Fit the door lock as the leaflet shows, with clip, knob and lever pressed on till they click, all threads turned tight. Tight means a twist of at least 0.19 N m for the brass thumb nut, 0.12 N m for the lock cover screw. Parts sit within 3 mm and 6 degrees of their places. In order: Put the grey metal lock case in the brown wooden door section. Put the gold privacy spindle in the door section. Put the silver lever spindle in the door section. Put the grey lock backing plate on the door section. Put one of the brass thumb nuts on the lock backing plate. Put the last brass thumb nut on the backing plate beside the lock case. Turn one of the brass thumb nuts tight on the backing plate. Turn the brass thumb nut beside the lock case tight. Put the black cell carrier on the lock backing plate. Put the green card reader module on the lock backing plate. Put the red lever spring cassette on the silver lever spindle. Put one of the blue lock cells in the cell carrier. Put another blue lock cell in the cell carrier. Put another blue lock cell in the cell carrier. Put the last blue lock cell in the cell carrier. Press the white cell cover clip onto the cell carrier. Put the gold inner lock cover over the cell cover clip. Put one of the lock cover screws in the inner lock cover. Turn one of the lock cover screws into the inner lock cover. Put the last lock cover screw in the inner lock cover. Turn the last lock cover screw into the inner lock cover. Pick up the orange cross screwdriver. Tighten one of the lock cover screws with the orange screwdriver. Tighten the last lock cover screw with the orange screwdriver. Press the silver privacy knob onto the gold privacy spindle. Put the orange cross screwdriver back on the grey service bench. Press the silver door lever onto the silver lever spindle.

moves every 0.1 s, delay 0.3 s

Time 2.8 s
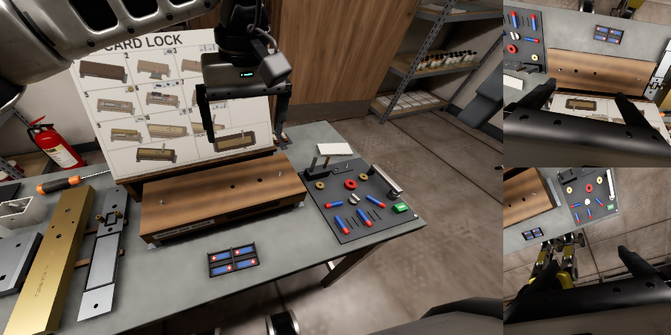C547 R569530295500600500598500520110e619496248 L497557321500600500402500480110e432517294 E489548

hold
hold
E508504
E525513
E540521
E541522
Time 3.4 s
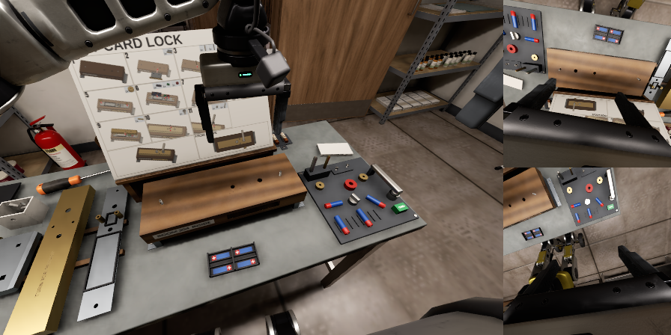C547 R569530295500600500598500519110e619495248 L496557321500600500402500481110e431517294 E489548

hold
hold
hold
hold
hold
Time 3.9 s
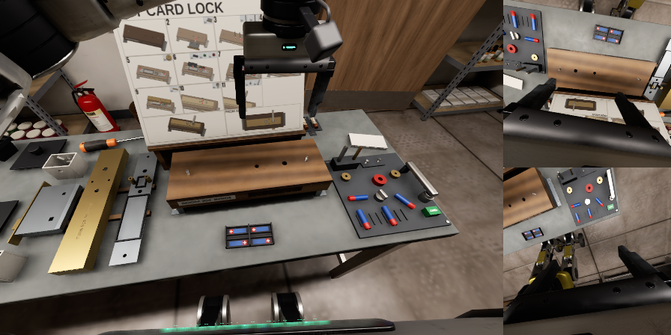C552 R579528284500600500600500503110e621494229 L511555322500600500400500497110e443516306 E498553

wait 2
L492502499500498500500e491496499
L482506497500494500500e480493498
L467510495500490500500e464496496
L456513493500486500460e454503494
L449516491500484500460
L447516491499483500460
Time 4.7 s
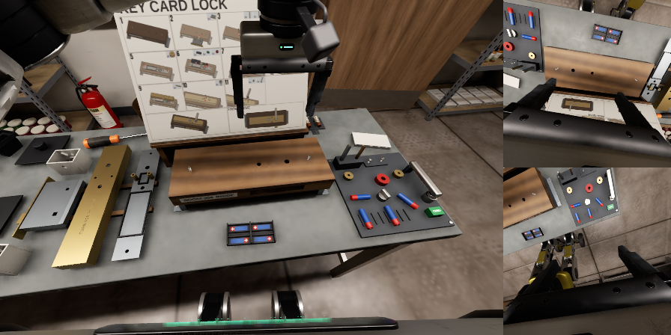C553 R579528283500600500600500502110e620494228 L510556321500600500400500495110e439514306 E499553

L447516491499483500472
L447517491499483500500
L447517491500483501500
L447517491500483501500
L447516491500483501500
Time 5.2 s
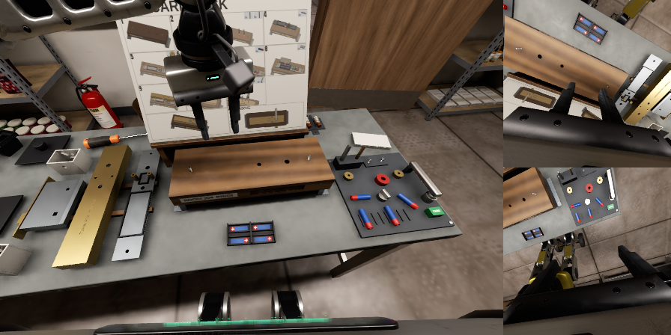C553 R579528283500600500600500502110e621494228 L483564317501600500406501466042e413518300 E499553

L447516491499483500500
L447516492499483500500
L447517492500483500500
L447517491500483501500
L447516491499483501500
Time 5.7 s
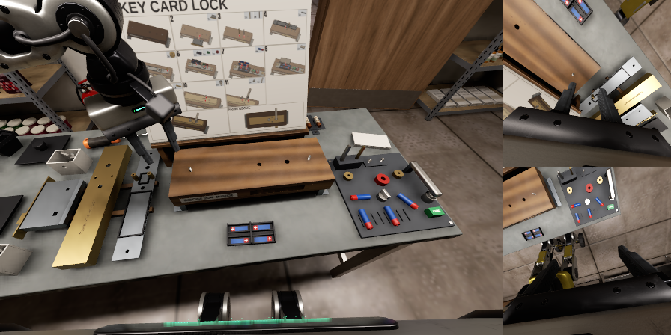C553 R579528283500600500600500502110e621494228 L454573312500600500422500438042e388524282 E499553

L447516492500483500500
L447517492500483500500
L447516491500483501500
L447516491500483501500
L447516491500483500500
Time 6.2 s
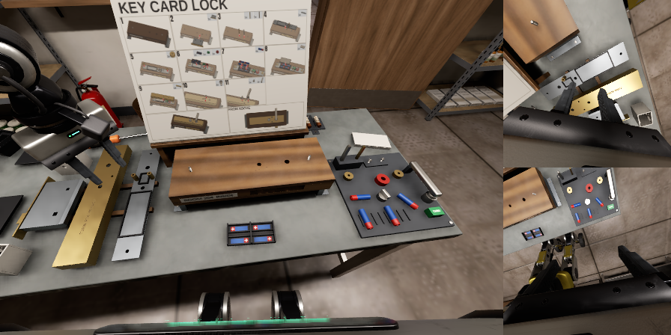C553 R579528283500600500600500502110e621494228 L426582307501600500445500416042e374529257 E499553

L447517491500483500500
L447517492500483500500
L447516492500483501500
L447516491500483501500
L447517491500484500500
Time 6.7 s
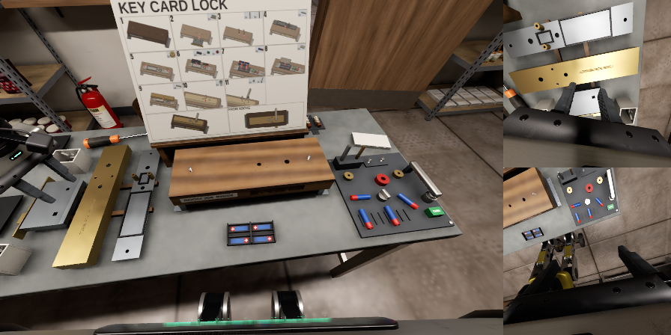C553 R579528283500600500600500502110e621494228 L397591303501600500474500403042e369529236 E499553

L449519492500484500500
Re500500500 L456520493500486500500e500504498
L473521496500491501500
L491519499
L500512499
